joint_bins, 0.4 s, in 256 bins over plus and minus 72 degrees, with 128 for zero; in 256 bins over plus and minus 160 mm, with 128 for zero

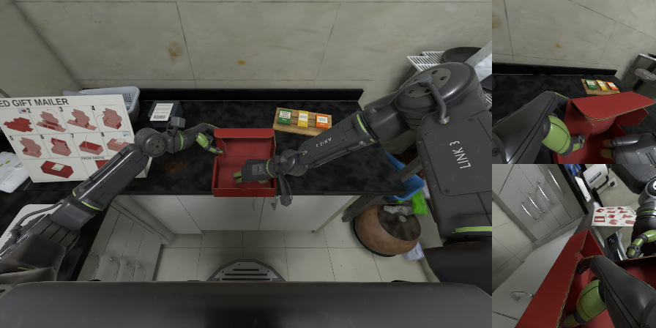R joints 96 18 -143 101 -22 -11 90, 438 -19 810, 33 3 -94, 0 100 3, 90, tips 15 -6 124, 24 99 125, 6 98 125, -10 40 66, -21 39 59. L joints 31 41 -39 102 66 -43 46, 507 84 932, -6 -76 -64, -100 8 0, 33, tips 14 -22 124, 23 -70 125, 6 -70 124, -10 -40 64, -21 -39 58. Torso joints 454. Base. Head 0 55. Camera 90 1 1413, 57 0 -82, 0 -100 0

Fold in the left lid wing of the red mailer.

128 128 128 128 128 128 128 198 128 128 128 128 127 129 128 128 128 128 128 128 128 128 128 130 126 127 127 128 127 128 60 128 126 129 128 129 129 128 129 128 128 127 126 128 127 127 128 128 128 128 128 128
